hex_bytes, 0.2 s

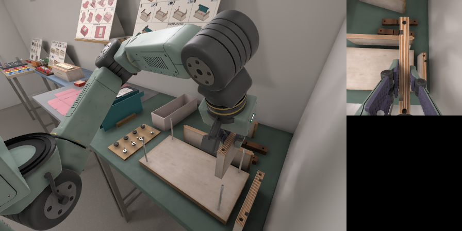R 125 263 294, 30 89 35, 80 -2 -61, 17. Base. Camera 478, -3 54 84, 100 5 0

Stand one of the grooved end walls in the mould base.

7838AC7FA80E81486BFF0800800800
